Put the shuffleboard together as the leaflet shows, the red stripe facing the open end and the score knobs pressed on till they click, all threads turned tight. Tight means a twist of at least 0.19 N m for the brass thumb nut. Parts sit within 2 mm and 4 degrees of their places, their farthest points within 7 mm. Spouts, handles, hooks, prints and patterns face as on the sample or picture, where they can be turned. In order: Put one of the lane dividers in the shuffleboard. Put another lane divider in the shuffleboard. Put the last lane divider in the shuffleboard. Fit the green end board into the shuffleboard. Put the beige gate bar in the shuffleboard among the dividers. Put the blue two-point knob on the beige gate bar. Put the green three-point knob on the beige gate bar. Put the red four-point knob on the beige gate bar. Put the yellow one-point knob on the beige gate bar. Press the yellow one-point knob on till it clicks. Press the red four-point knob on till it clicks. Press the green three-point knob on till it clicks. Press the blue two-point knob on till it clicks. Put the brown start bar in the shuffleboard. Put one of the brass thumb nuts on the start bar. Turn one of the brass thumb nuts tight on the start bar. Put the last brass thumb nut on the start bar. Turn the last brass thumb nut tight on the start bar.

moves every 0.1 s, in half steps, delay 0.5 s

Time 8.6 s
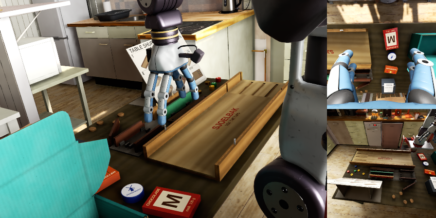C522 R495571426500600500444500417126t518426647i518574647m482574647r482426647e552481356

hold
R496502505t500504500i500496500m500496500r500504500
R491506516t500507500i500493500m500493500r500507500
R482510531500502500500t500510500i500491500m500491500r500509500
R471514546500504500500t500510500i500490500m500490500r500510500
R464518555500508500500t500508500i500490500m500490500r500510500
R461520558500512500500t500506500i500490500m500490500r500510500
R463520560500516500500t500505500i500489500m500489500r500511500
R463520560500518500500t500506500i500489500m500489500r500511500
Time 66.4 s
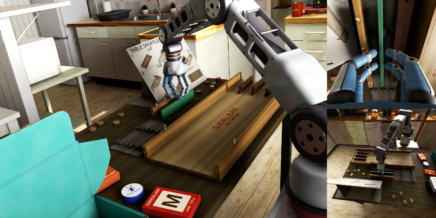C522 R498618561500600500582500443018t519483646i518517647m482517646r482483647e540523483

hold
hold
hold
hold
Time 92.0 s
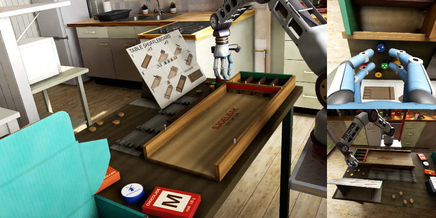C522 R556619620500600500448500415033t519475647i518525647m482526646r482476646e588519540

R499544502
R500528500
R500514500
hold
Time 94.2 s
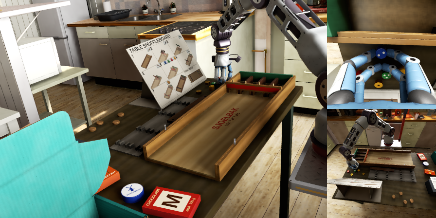C522 R555630621499600500448500415020t519482646i518518646m482506642r482494642e587524543

R505428484498598499500
R507428478498608499500
R511432466500612500500
R513440452500614500500
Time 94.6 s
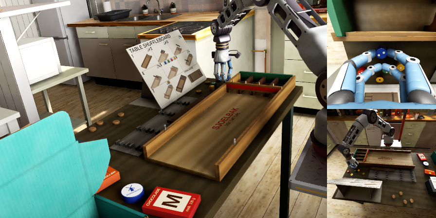C522 R555624621499600500442500418020t519482646i518518646m482506642r482494642e588521541

R517456440500614500500
R519476432498614499500
R521490428498610499500
R519502432498602499500
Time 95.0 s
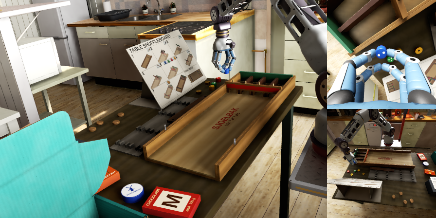C522 R556609618500600500406500467020t519482646i518518647m482506642r482494642e590514535

R520510437500586500500
R517522440500564500500
R513530452500538500500
R508538469498518499500
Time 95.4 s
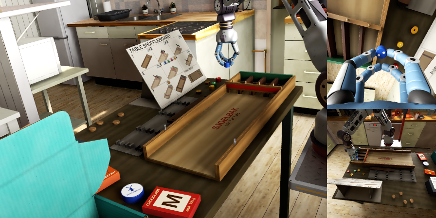C522 R560600607500600501410499544020t519482646i518518647m482506642r482494642e594504524

R505534486
R502524497
R500512500
R500504500
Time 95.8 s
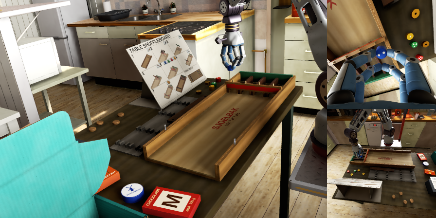C522 R564602593500600501451499587020t519482646i518518647m482506642r482494642e597497515

hold
hold
hold
hold
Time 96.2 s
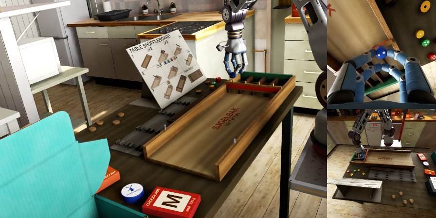C522 R565608589500600500458500591020t519482646i518518647m482506642r482494642e596497515

R499502502502496501500
R499506502502492501500
R499508502
R500508500
R500510500
R500510500
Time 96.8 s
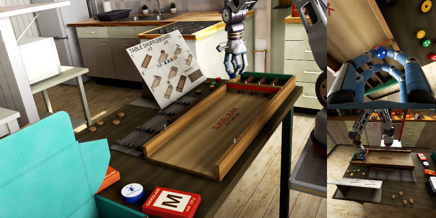C522 R565609589500600500457500591020t519482646i518518647m482506642r482494642e596497515

R500512500
R500512500
R500514500
R500512500
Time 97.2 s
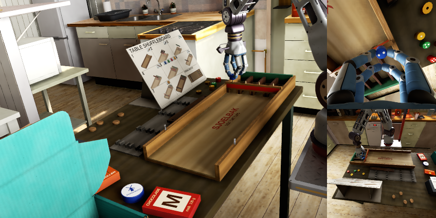C522 R565610590500600501454499589020t519482646i518518647m482506642r482494642e596497516

R500508500
hold
hold
Rt500507498i500489497m500497499r500503499
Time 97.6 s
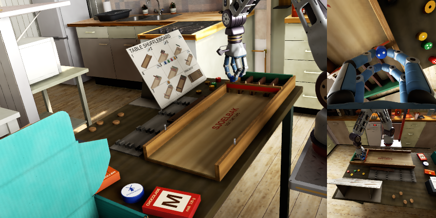C522 R565612590500600501454499589020t519482646i518518647m482506642r482494642e596498516

R500500500t500501500i500499500m500499500r500501500
Rt500499500i500501500m500501500r500499500
hold
R500500500t500499500i500500499m500501500r500499500
R500498500i500501500m500501500r500499500
R500488500t500495500i500505500m500505501r500495501
R500478500t500493500i500506500m500512503r500488503
R498466506t500496500i500504500m500513503r500487503
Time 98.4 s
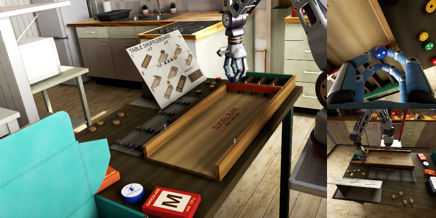C522 R565613590500600501454499589024t519480647i518520647m482507642r482493642e596498517

R494464515m500511503r500489503
R485472534500504500500m500507502r500493502
R474488555500510500500r500496501
R463506580500516500500
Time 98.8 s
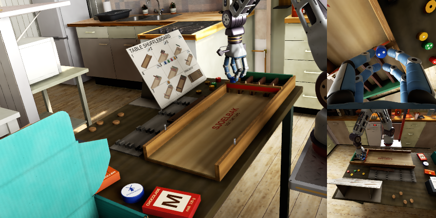C522 R565612590500600501454499589030t519477647i518523647m482511643r482490643e596498517

R457520598500520500500m500501500
R455530601500522500500r500499500
R455534596500522500500
R463534582500518500500
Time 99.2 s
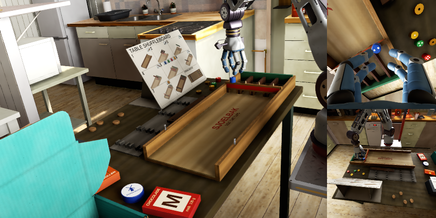C522 R563606594500600501456499590035t519474647i518525647m482523646r482477646e596498516

R471536566502512501500
R482532541502506501500
R490528523
R496520509
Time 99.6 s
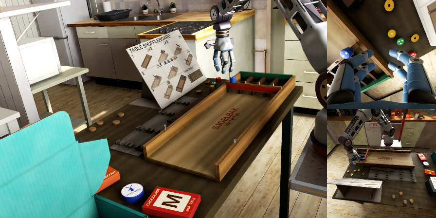C522 R554610613500600500469500595035t519475647i518525647m482524647r482476646e590510530

R499512504
R500506500
hold
hold
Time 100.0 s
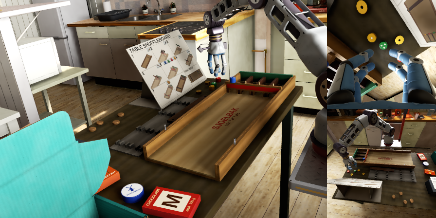C522 R549617624500600500476500597035t519475647i518525647m482525646r482475646e585524542

hold
R498512499
R498526499
R498544499
